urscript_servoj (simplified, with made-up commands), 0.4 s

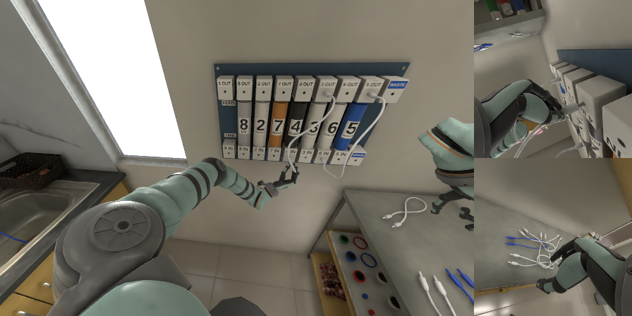R joints 115 31 -121 65 -110 117 -79, 554 -191 1165, 4 0 -100, -14 -99 0, 27, tips 13 12 104, 13 66 106, 6 37 62. L joints 65 38 -114 61 -44 -103 66, 606 212 1078, 54 10 84, -47 86 20, 1, tips 13 -30 105, 18 -44 105, 4 -43 106. Torso joints 363. Base. Head 40 36. Camera 76 57 1508, 60 52 -61, 64 -77 -2
right: servoj([2.0157, 0.5468, -2.1083, 1.1291, -1.9188, 2.0428, -1.3781])
right: rq_move(170)
right: set_thumb([0.013, 0.012, 0.104])
right: set_index([0.013, 0.066, 0.106])
right: set_middle([0.006, 0.037, 0.062])
left: servoj([1.1326, 0.6582, -1.9893, 1.0632, -0.7749, -1.7999, 1.1588])
left: rq_move(252)
left: set_thumb([0.013, -0.030, 0.105])
left: set_index([0.018, -0.044, 0.105])
left: set_middle([0.004, -0.043, 0.106])
set_torso([0.363])
set_base([0.000, 0.000, 0.0000])
set_head([0.6985, 0.6285])

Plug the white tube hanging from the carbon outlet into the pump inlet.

right: servoj([2.0138, 0.5435, -2.1092, 1.1225, -1.9185, 2.0436, -1.3820])
right: rq_move(168)
left: servoj([1.1105, 0.6357, -2.0035, 0.9330, -0.8603, -1.8289, 1.2857])
left: rq_move(255)
left: set_thumb([0.014, -0.040, 0.102])
left: set_index([0.018, -0.040, 0.104])
left: set_middle([0.004, -0.039, 0.104])
set_head([0.6985, 0.6314])
